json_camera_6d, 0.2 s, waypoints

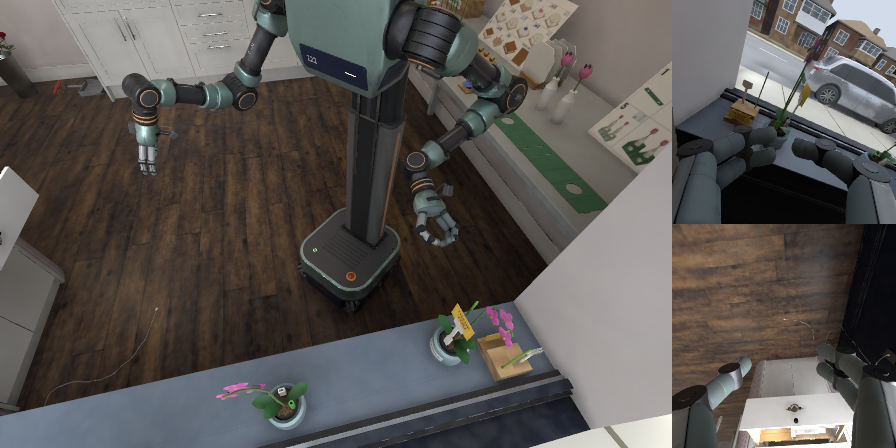R -579 -197 1000, -29 65 71, 18 76 -62, 72, tips 0 -45 146, 12 44 146, -12 44 147. L 264 53 786, 19 90 -38, -89 0 -46, 14, tips 0 16 129, 12 -15 131, -12 -15 131. Base. Camera 844, -1 -63 -78
{"right": {"position": [-0.579, -0.197, 1.000], "rotation": [0.940, 0.054, 0.336, 0.179, 0.762, -0.622], "gripper": 0.072, "thumb": [0.000, -0.045, 0.146], "index": [0.012, 0.044, 0.146], "middle": [-0.012, 0.044, 0.147]}, "left": {"position": [0.264, 0.053, 0.786], "rotation": [0.414, -0.426, -0.804, -0.890, -0.001, -0.457], "gripper": 0.014, "thumb": [0.000, 0.016, 0.129], "index": [0.012, -0.015, 0.131], "middle": [-0.012, -0.015, 0.131]}, "base": [0.000, 0.000, 0.000]}

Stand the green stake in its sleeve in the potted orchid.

{"right": {"position": [-0.580, -0.198, 1.000], "rotation": [0.940, 0.058, 0.336, 0.175, 0.763, -0.622], "gripper": 0.072, "thumb": [0.000, -0.046, 0.146], "index": [0.012, 0.044, 0.146], "middle": [-0.012, 0.044, 0.147]}, "left": {"position": [0.263, 0.052, 0.786], "rotation": [0.413, -0.427, -0.804, -0.890, -0.002, -0.456], "gripper": 0.014, "thumb": [0.000, 0.016, 0.129], "index": [0.012, -0.015, 0.131], "middle": [-0.012, -0.015, 0.131]}, "base": [0.000, 0.000, -0.001]}
